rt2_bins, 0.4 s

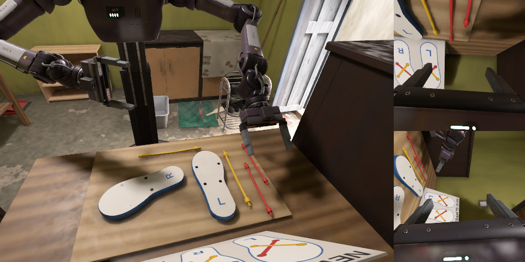R 504 -24 275, 58 81 -2, -6 7 100, 110. L 703 339 139, 83 -5 -55, 6 100 0, 110. Camera 1031 9 511, -75 25 -61, 29 96 3

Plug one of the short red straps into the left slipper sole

0 128 128 100 128 128 128 0 128 128 101 128 128 128 0
